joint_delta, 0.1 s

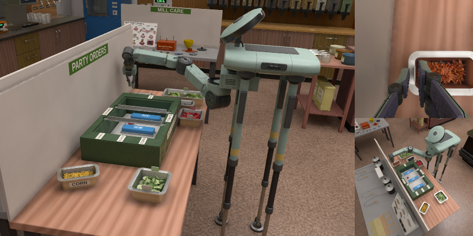R joints 54 108 -92 62 -95 98 93, 821 -320 138, 2 -36 -93, -100 -5 -1, 13. Torso joints 568. Base. Camera 219 1741 829, 12 -91 -40, -99 -15 5

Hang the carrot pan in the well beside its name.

R509475487526488477521500 B500500500
